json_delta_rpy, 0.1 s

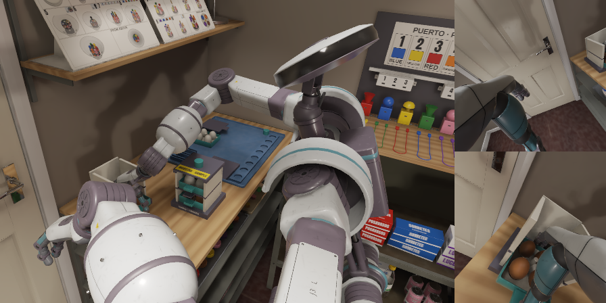R 738 -76 53, 0 1 -100, 96 -27 0, 119, tips 22 -28 144, 31 140 148, 7 139 150. L 548 417 305, 1 0 -100, -100 -1 -1, 119, tips 22 14 152, 30 -130 154, 6 -130 154. Base. Camera 99 837 931, 23 -83 -51, -95 -29 5

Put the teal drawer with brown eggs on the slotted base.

{"right": {"position": {"x": 0.6, "y": -0.3, "z": -0.5}}}
